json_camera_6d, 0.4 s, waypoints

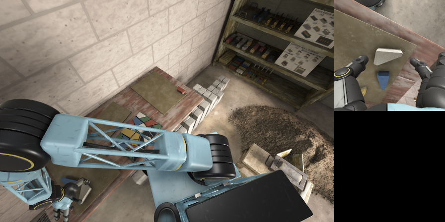R -508 488 797, 0 53 85, -37 79 -49, 115, tips 0 -70 176, 30 124 157, 0 68 178, -30 124 157. Base. Camera 1024, 0 -52 -85
{"arm": {"position": [-0.508, 0.488, 0.797], "rotation": [0.927, 0.320, -0.194, -0.374, 0.786, -0.492], "gripper": 0.115, "thumb": [0.000, -0.070, 0.176], "index": [0.030, 0.124, 0.157], "middle": [0.000, 0.068, 0.178], "ring": [-0.030, 0.124, 0.157]}, "base": [0.000, 0.000, 0.000]}

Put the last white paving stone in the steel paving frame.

{"arm": {"position": [-0.509, 0.506, 0.827], "rotation": [0.927, 0.321, -0.194, -0.375, 0.786, -0.492], "gripper": 0.103, "thumb": [0.000, -0.063, 0.176], "index": [0.030, 0.124, 0.158], "middle": [0.000, 0.061, 0.178], "ring": [-0.030, 0.124, 0.157]}, "base": [0.000, 0.000, 0.000]}
